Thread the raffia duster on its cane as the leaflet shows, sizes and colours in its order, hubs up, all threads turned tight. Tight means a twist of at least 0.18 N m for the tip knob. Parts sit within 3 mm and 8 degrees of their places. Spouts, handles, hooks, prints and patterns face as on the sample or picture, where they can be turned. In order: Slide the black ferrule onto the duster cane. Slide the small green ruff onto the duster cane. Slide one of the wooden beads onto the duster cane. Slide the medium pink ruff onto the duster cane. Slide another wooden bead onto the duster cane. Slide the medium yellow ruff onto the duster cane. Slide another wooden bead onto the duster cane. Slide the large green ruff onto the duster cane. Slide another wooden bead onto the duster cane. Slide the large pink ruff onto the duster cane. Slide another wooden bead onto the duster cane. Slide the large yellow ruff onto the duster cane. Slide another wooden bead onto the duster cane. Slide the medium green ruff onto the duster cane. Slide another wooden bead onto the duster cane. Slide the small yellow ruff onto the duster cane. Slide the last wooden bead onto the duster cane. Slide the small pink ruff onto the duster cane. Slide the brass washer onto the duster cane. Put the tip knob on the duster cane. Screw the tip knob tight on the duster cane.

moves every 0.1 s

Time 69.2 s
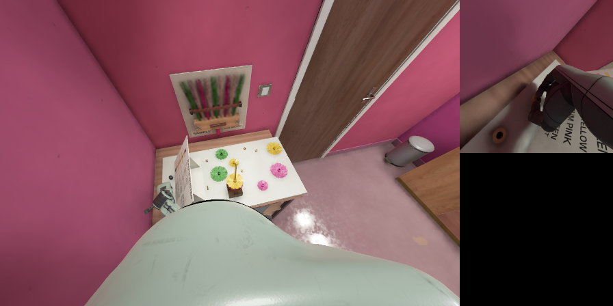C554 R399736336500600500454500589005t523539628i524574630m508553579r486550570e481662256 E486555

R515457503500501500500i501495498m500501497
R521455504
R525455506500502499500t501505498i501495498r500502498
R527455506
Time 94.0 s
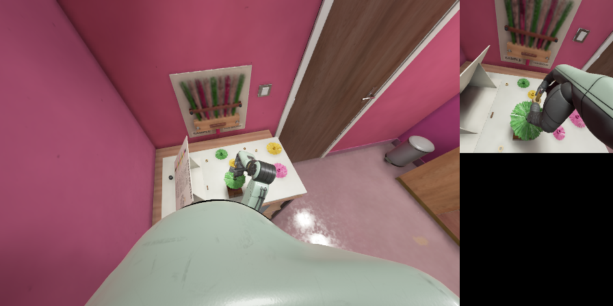C554 R505668346465594504511500599007t523537629i524572631m508554576r486551567e495663249 E486555

R500535500501500508500
R500544500
R500544500
R500538499t500504499i501496498
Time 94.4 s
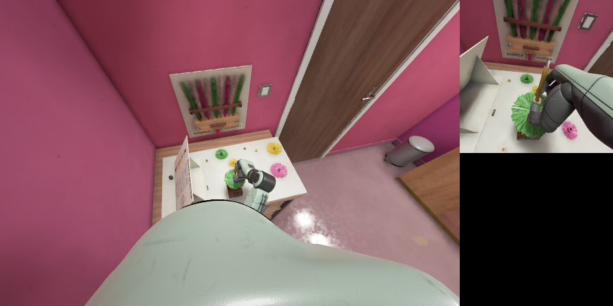C554 R505687346458590504511500599007t524536629i524571631m508554576r486551567e492663242 E486555

R500528499t500501499i500498499
R500517500t500499500i500501500
R500508500
Rt500499500
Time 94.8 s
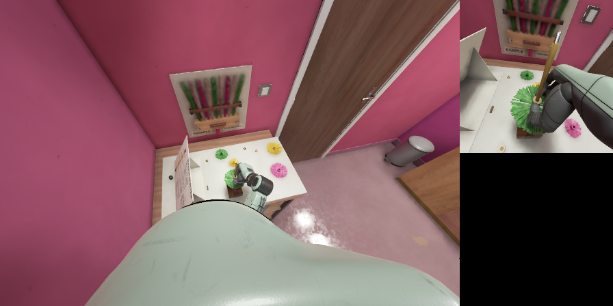C554 R505694346458591504511500599009t523535629i524573631m508554576r486551567e491663239 E486555

Rt500499500i500501500
Rt500496500i499503500
Rt500495500i499507500m500499504r500499504
Rt499497500m500498508r500497507
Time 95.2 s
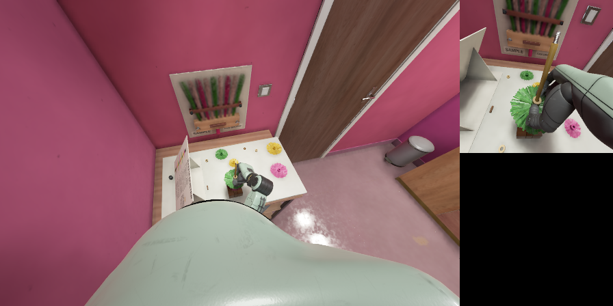C554 R505694346458591505511500599014t523532629i524576631m508554577r486551568e491663239 E486555

R501499500t499501500i500503500m500498509r500497508
R510496499t499499500i499504500m500499508r500499507
R523493499500501500500m499500506r500500505
R536497504500503500500
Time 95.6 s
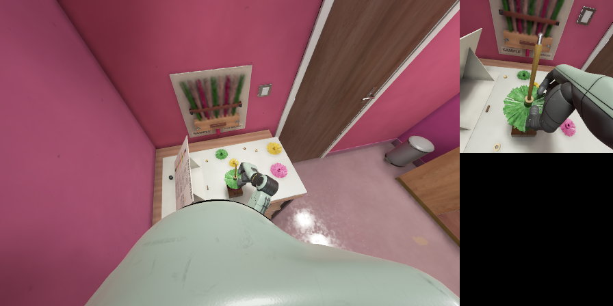C554 R512692346458591505512500599018t522530629i523582631m508552588r486548578e492663241 E486555

R545504510500506500500r500500502
R546512516500509500500
R545517520500510499500
R543520521500510498500
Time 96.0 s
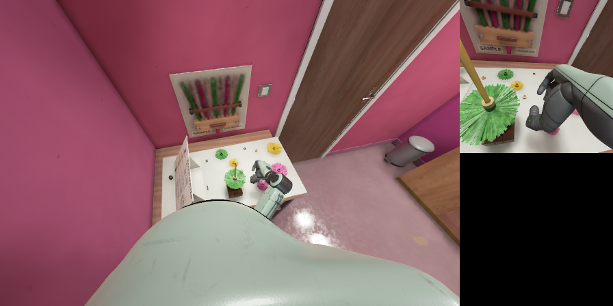C554 R533697353459591511525500597019t522530629i523583631m507552589r486548579e498663250 E486555

R542521520500511498500
R542524520500512499500
R541527521500511499500
R539529521499511498500
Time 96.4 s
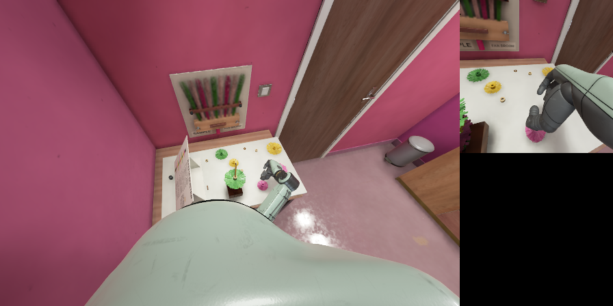C554 R551709362461591516540501592019t522530629i523583631m507552589r486548579e506662259 E486555

R538529521499512498500
R538528521500513498500
R539527521500513497500
R540524522500513498500
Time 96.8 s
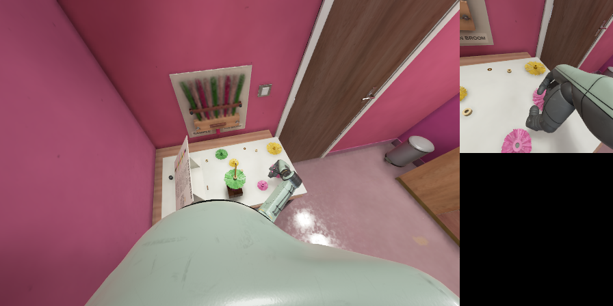C554 R569721372466592522556501583019t522530629i523583631m507552589r486548579e515658268 E486555

R540523522500514498500
R534524519500512498500
R527525516500510498500
R519525512500507498500
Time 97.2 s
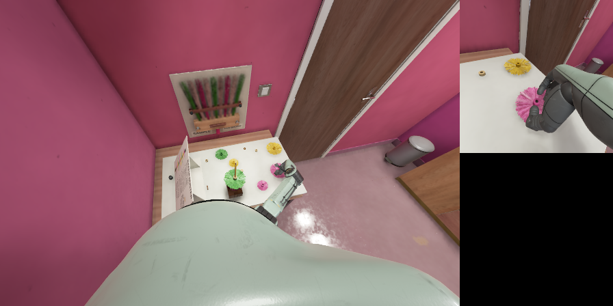C554 R584732379471592527569501573019t522530629i523583631m507552589r486548579e526652279 E486555

R509524508
R503517504
R501507502500501499500
hold
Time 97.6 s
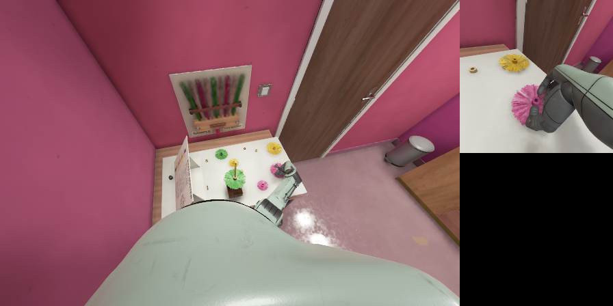C554 R585738381472592527570500571019t522530629i523583631m507552589r486548579e531648284 E486555

R499500500
hold
hold
R502505503
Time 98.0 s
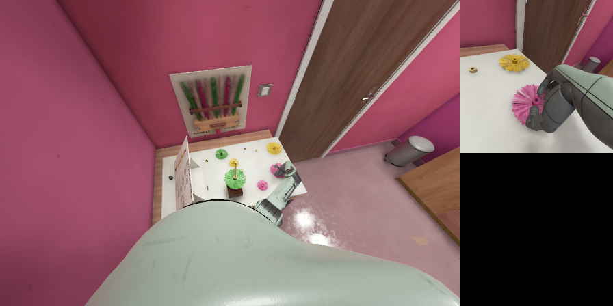C554 R585738381472592527570500571019t522530629i523583631m507552589r486548579e531648285 E486555

R504510505t500502500i500498500
R503511504t500506500i501494500
R502510501t500509500
Rt500509500i501494500
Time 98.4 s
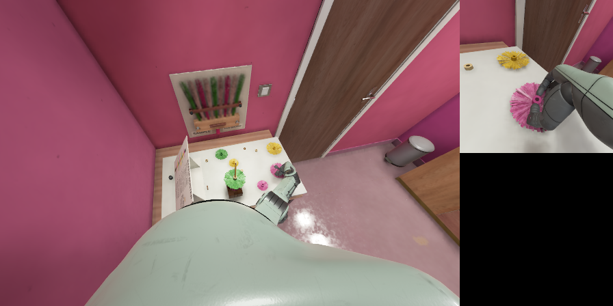C554 R586742382472592527570500571011t522535629i523578631m507552589r486548579e536643290 E486555

R500501499t500503500i501494500
Rt500498500
Rt500495499i500498499
Rt500499498i500498498m500500498r500500498
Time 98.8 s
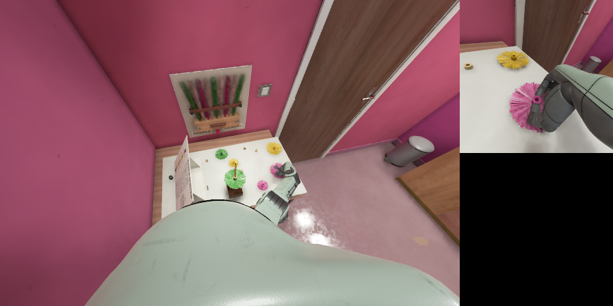C554 R587742382472592527570500571008t522536629i524574631m507552589r486548579e536643290 E486555

Rt500503497i500497497m501500496r500500496
Rt501506498i501494497
R499498500i501494498m500500496r500500496
R499491500t500503500m500500496r500500497
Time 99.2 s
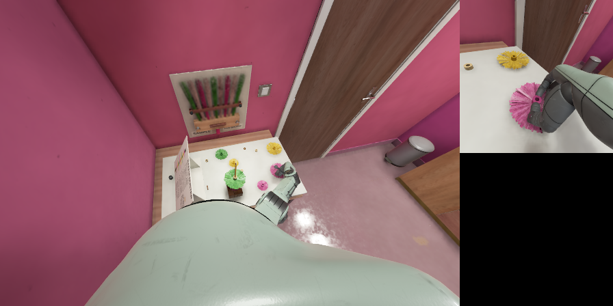C554 R586742382472592527570500571006t523537628i524572630m508552584r486548574e536643290 E486555

R499483500500499500500t500504499m500500496r500501497
R497478499t500505499i501494498m500500496r500501497
R491475497500497500500m500500496r500501497
R486474495500495500500
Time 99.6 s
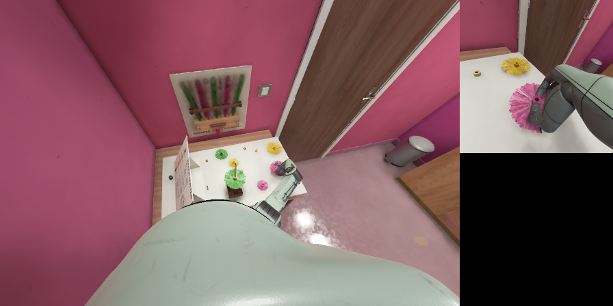C554 R585733382472592526569500573006t523537628i524572630m508552579r486550571e529649283 E486555

R484473494500494500500m500501497r500501497
R478470492500492501500
R472468490500491501500
R469465488501490501500m500501499r500501499
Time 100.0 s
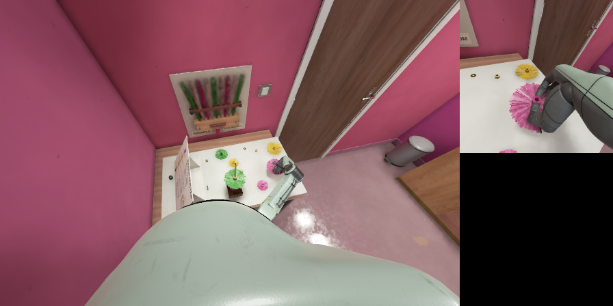C554 R575720378470592523561500580007t523537628i524572631m508553576r486551568e521655275 E486555

R467463487501490501500
R467461487500490501500
R468461487500491501500
R469460487500492501500
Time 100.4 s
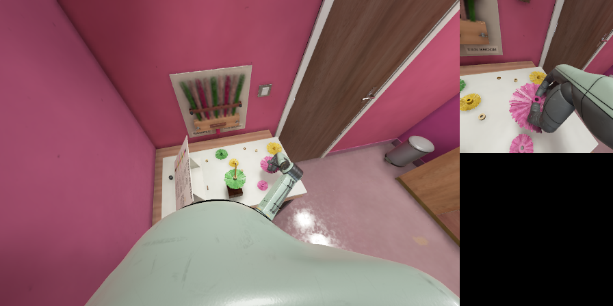C554 R561703372467592520549499587007t523537628i524572631m508554576r486551568e513659267 E486555

R469460487499492501500
R470459487499493501500
R471459487500494502500
R471458487500494502500
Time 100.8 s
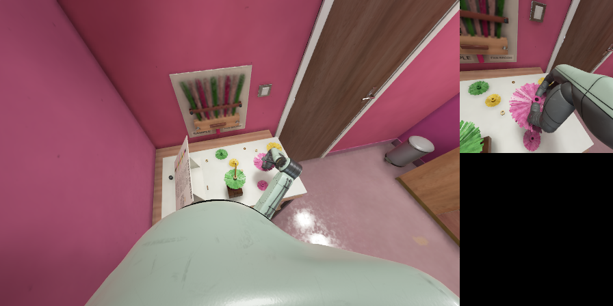C554 R548685366466592516541499591007t523537628i524572631m508554576r486551568e508661263 E486555

R471458486500494501500
R471458486500495501500
R471458487499495501500
R471459486499494501500
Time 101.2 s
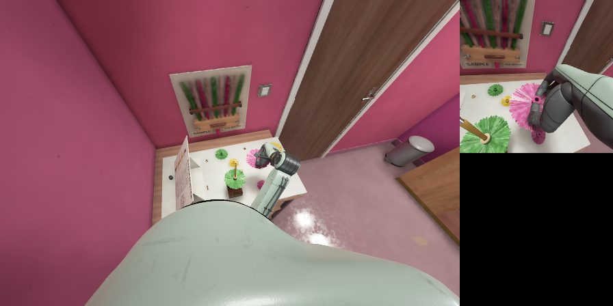C554 R533664358465593514534499594007t523537628i524572631m508554576r486551568e506661263 E486555

R470462486500494501500
R468469486500493501500
R465476485499493501500
R463485484499492501500
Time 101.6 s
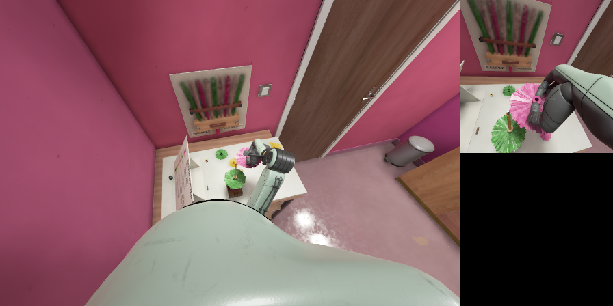C554 R521652352464592511527499596007t523537628i524572631m508554576r486551568e505661264 E486555

R464493485500492501500
R469499487500493502500
R475503489499493501500
R485503494
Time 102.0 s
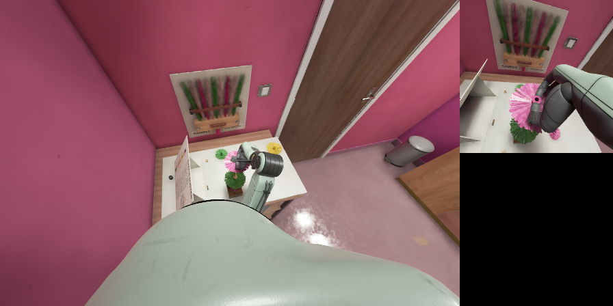C554 R506651346462592506516500599007t523537628i524572631m508554576r486551568e501662259 E486555

R495501499
hold
R500500501500499501500
R500500500
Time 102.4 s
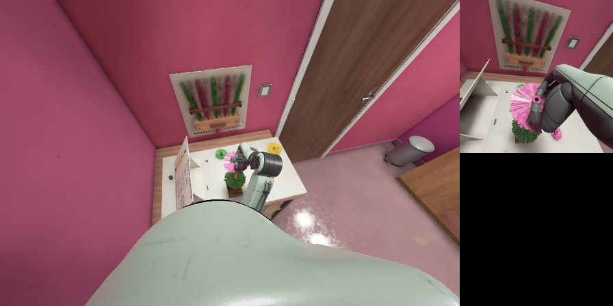C554 R506651346461592506515500599007t523537628i524572631m508554576r486551568e501662259 E486555

hold
hold
R500505500
R500512501
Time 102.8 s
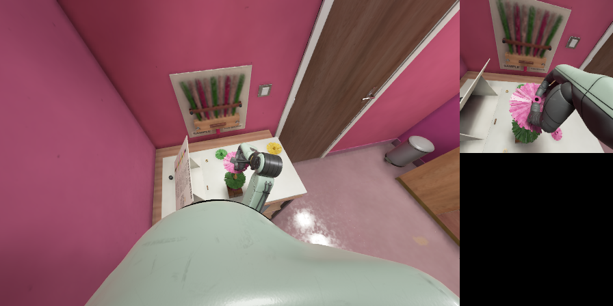C554 R506653346461592506515500599007t523537628i524572631m508554576r486551568e501662258 E486555

R500515500
R500516500
R500523500
R500532500
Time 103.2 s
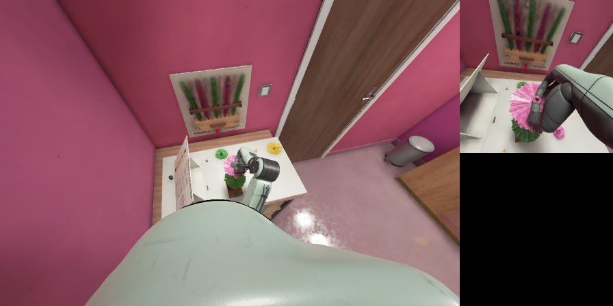C554 R506662346461592506515500599007t523537628i524572631m508554576r486551568e498663253 E486555

R500540499
R500546499
R500546500
R500542500t499504499
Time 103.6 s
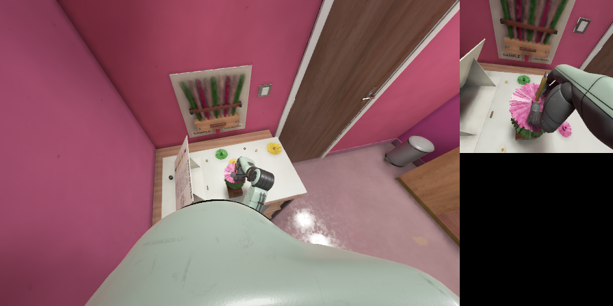C554 R506681346461592505515501599007t523537628i524572631m508554576r486551568e492663242 E486555

R500531500t500502499i501498499
R500519500t501500500i500501500
R500509499t501499500
hold
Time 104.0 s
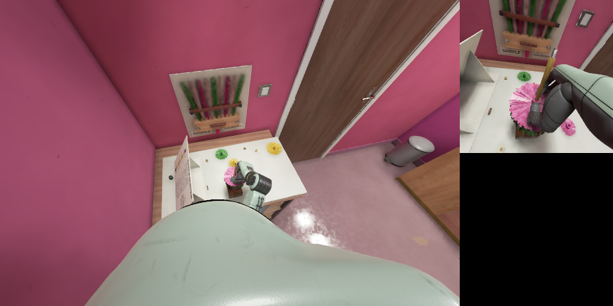C554 R506689346461592506515500599009t523536629i524574631m508554576r486551568e491663239 E486555

R500500500t500498500i500501500
Rt500497500i500502500
Rt500493501i499507499m500499503r500499502
Rt499496500m500498508r500499506
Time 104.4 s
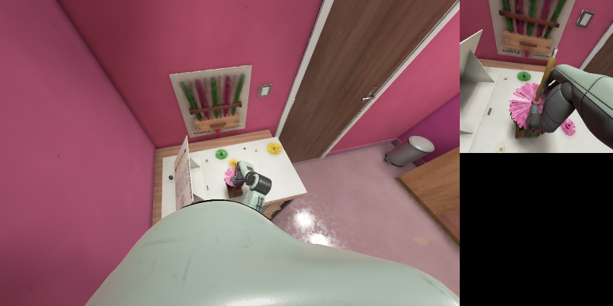C554 R506689346461592506515500599016t523531629i524578630m508553578r486551569e490663238 E486555

Rt499499500i499504500m500498509r500497508
R505498499t499500499i499503500m500499508r500498508
R516494498m500500506r500499506
R524490504500501499500t500499500i500502500
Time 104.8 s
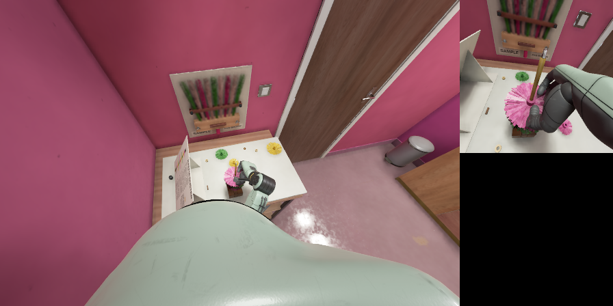C554 R510687346462592506516500599018t522530628i523582630m508552588r486548578e491663240 E486555

R524487518500502497500
R517487533499502496500
R506490545499503494500m500500501
R493495549499505493500
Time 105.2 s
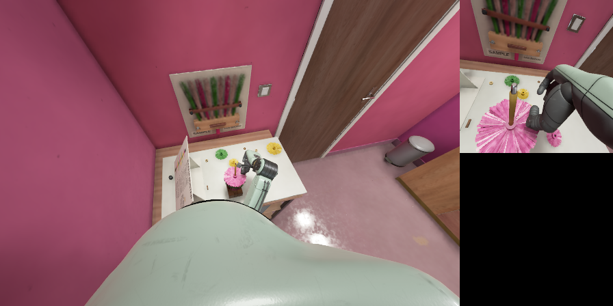C554 R516683361468595506520500598018t522530629i523583630m508552589r486549579e498663253 E486555

R481499547499506493500
R471503543499507494500
R464508538499508495500
R460514532500508495500
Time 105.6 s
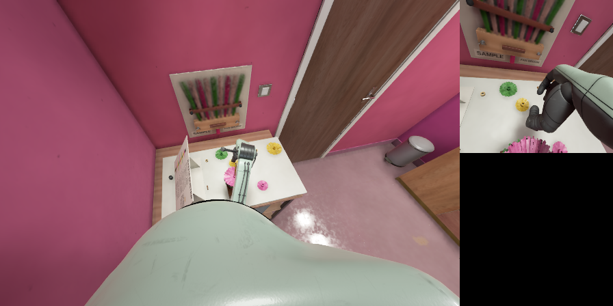C554 R504685380477597506530501595018t522530629i523583630m508552590r486549579e498661266 E486555

R458519526500507496500
R458524522501506498500
R460530519501504500500
R463535516501503502500
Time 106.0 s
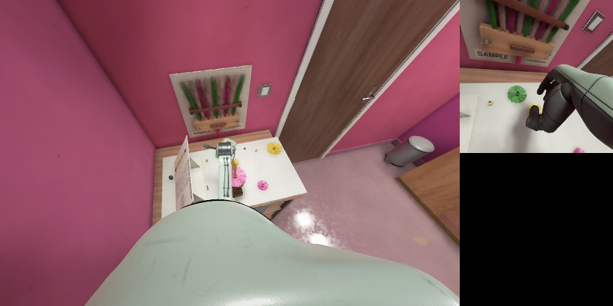C554 R486697390480598508538501593018t522530629i523583630m508552590r486549579e494660271 E486555

R467539514502502504500
R469541513503501504500
R471543512503500505500
R472543511503499505500
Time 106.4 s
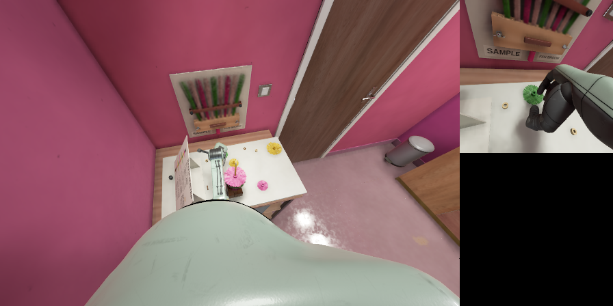C554 R473715396474596510538501592018t522530629i523583630m508552590r486549579e491659275 E486555

R471544510503499506500
R471543510503499506500
R472541508503499505500
R474535507502500504500
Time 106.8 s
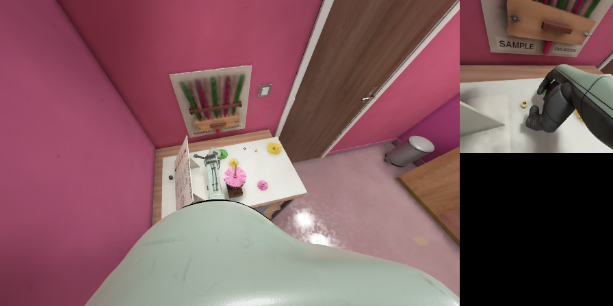C554 R462731401467594513537500593018t522530629i523583630m508552590r486549579e488656282 E486555

R478528505502500503500
R485519502502500502500
R493510499
R499502499500500501500
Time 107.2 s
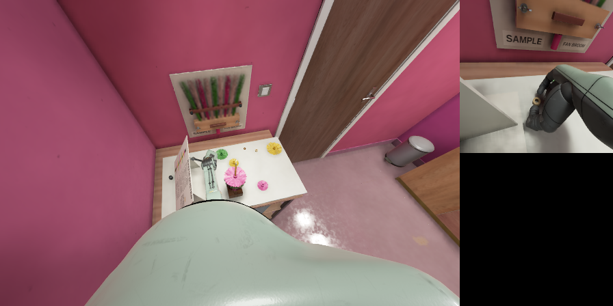C554 R455739403464592515537499593018t522530629i523583630m508552590r486549579e485654287 E486555

hold
hold
R502506503
R504511507t500502500i500498500
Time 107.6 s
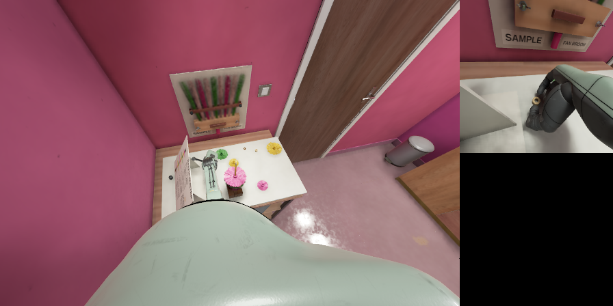C554 R455740403464592515537500593018t522530629i523583630m508552590r486549579e485653289 E486555

R503512506t500505500i500495500
R501510502t500508500i501492500
R500506499t500509500i501495500
Ri501495500
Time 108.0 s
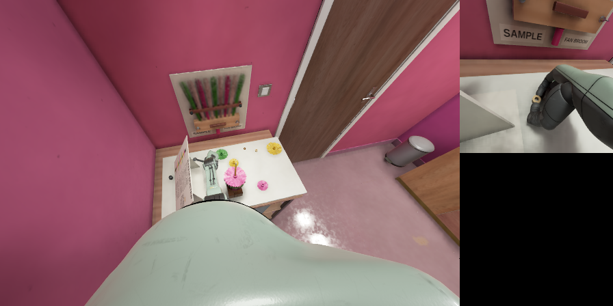C554 R456744405464592515537500593007t523538629i524576630m508552590r486549579e484651293 E486555

Rt500495500i500499500
Rt499496499i500497499m500500498r500500499
Rt500499499i501496498m500499496r500500496
Rt500503499i501494498
